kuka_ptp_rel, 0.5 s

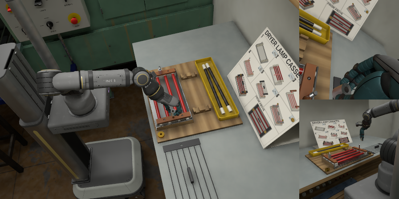R joints 94 42 89 110 -72 47 51, 487 -193 141, 0 0 -100, 89 -46 0, 13, tips 13 27 105, 20 53 105, 6 52 105. Torso joints 522. Base. Camera 460 -816 1009, -6 63 -78, 99 -8 -13

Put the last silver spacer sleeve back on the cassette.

PTP_REL {A1 -5.65, A2 -4.47, A3 -4.97, A4 2.44, A5 -2.01, A6 0.17, A7 12.82}
GRIP(0.6)
SET_thumb({thumb_x -0.1, thumb_y 1.2, thumb_z -0.8})
